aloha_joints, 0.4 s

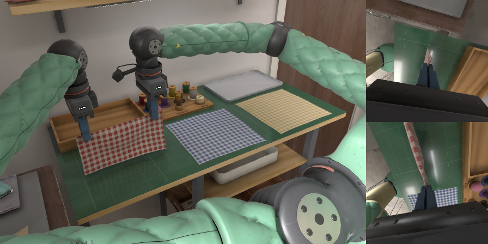R joints 100 2 -80 98 -79 99 9, 580 274 135, 0 0 -100, 100 -1 0, 2. L joints 131 79 -112 121 105 -102 -48, 576 472 136, 0 0 -100, 100 -1 0, 2. Torso joints 513. Base. Camera -142 564 574, 75 -40 -52, -49 -87 -4
[2.287, 1.381, -1.960, 2.117, 1.840, -1.772, -0.845, 0.02, 1.745, 0.034, -1.388, 1.714, -1.379, 1.724, 0.152, 0.02, 0.513, 0.000, 0.000, 0.000]

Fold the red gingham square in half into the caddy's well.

[2.287, 1.381, -1.961, 2.117, 1.840, -1.772, -0.846, 0.04, 1.745, 0.034, -1.389, 1.714, -1.379, 1.724, 0.152, 0.04, 0.513, 0.000, 0.000, 0.000]
